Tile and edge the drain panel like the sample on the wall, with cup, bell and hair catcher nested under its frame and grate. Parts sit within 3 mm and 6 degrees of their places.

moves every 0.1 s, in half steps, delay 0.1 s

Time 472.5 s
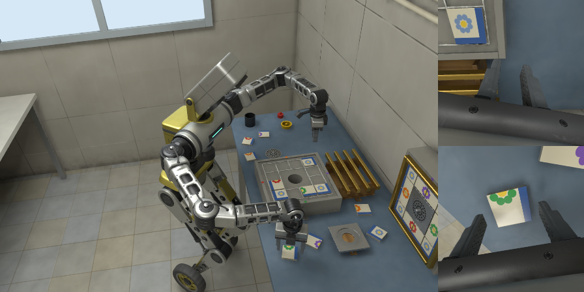C537 R540778456500600500598500478074e468718453 L587746581500600500514500599028e559697648

R500498500500500500500
R500500500
hold
R500502500
R501512502
R500524503
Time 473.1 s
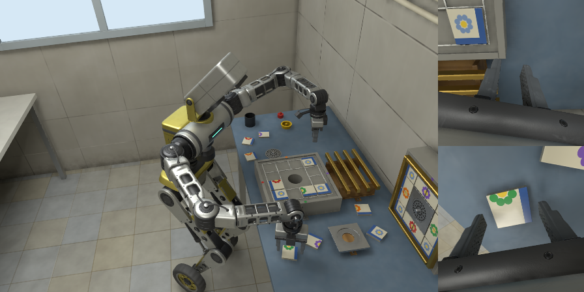C537 R541779456500600500598500479074e468719453 L587746581500600500515500599028e559697647

R498520501
R500510500500500500460
R500502500500500500460
R500498500500500500460
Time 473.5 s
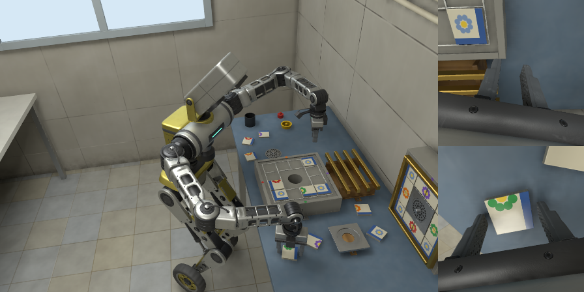C537 R541782456500600500598500479055e469721453 L587746581500600500515500599028e559697647

R500498500500500500490
R500498500500500500490
R500498500500500500490
hold
hold
R500500500
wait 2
R500478503500504500500
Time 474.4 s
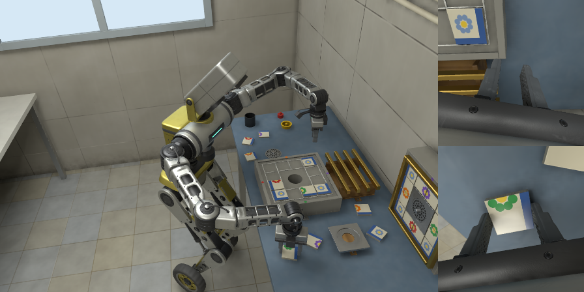C537 R540782456500600500598500479055e468720453 L587746581500600500515500599028e559697647

R501456507500512500500e503474497
R506442519500522500500
R506442532500532500500
R510450545500538500500
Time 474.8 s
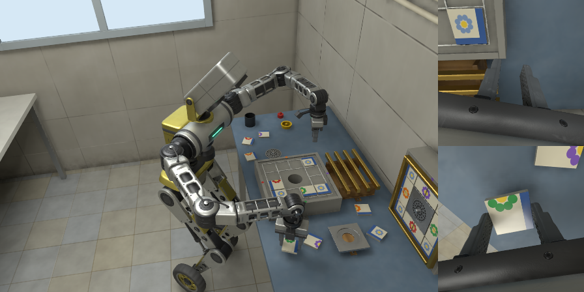C537 R541772459500600500594500467055e469716453 L587746581500600500515500599028e559697647

R512456553500538500500
R513464560500538500500
R513470563500538500500
R513476563501538502500
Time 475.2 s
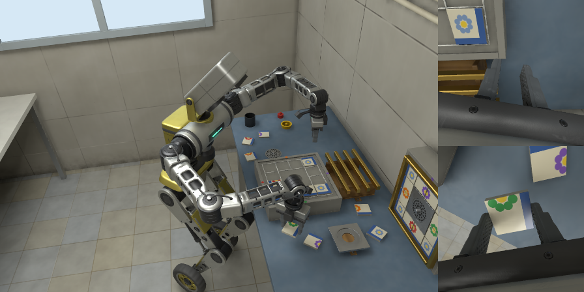C537 R544763471500600500581499441055e473713455 L587746581500600500515500599028e559697647

R514478565501540502500e531486520
R515482566500540500500e528484520
R514484568500538500500
R514488568500538500500
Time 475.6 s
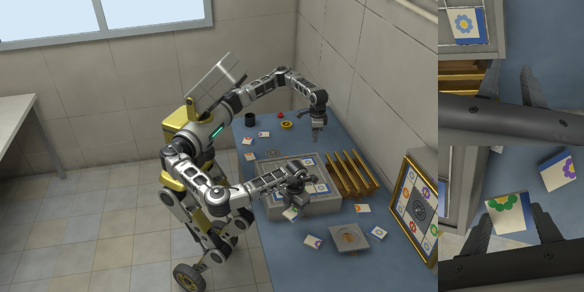C537 R547758487500600500557500418055e481710460 L587746581500600500515500599028e559697648

R514490568500538500500
R515492569500538500500
R515494569502538499500
R514498568502538499500
